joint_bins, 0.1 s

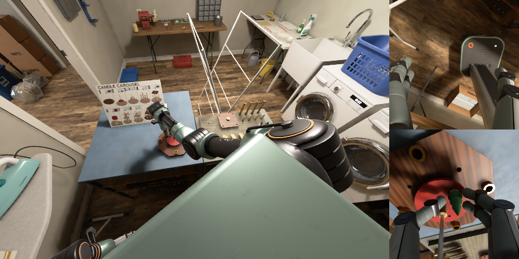R joints 38 -7 47 -14 -90 49, 586 -207 874, -6 -15 -99, 72 -69 6, 25, tips 0 -21 146, 12 21 147, -12 21 147. L joints -36 5 138 2 -102 92, 226 257 924, 0 4 -100, -3 -100 -4, 126, tips 0 75 145, 12 -74 147, -12 -74 147. Torso joints 846. Base. Camera 110 -44 1597, 45 -35 -82, -61 -79 0

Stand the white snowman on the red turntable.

128 128 128 128 128 128 56 128 128 128 128 128 128 128 128 128 128 128 128 128 128 128 255 128 128 128 128 128 128 128 128 128 128 128 128 128
